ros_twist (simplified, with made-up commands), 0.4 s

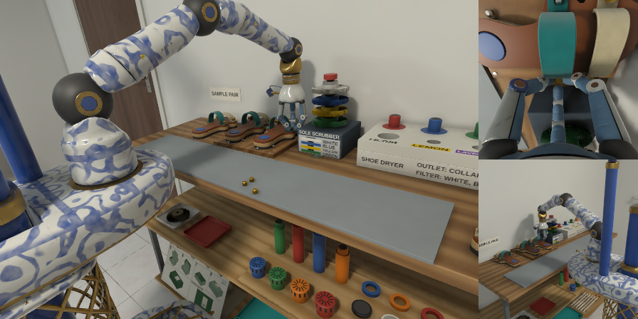R 657 -125 64, 0 0 -100, 87 -50 0, 14, tips 0 -15 146, 14 8 147, -11 7 146. Base. Camera -159 -640 370, 66 64 -40, 66 -74 -10

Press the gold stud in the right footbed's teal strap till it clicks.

twist: {linear: {x: 0.000, y: 0.006, z: 0.005}, angular: {x: 0.00, y: 0.00, z: 0.00}}
gripper: {position: 0.000}
thumb: {thumb_x: 0.000, thumb_y: 0.005, thumb_z: -0.001}
index: {index_x: -0.005, index_y: -0.003, index_z: 0.001}
middle: {middle_x: 0.005, middle_y: -0.004, middle_z: 0.000}
cmd_vel: {linear: {x: 0.000, y: 0.000}, angular: {z: 0.000}}
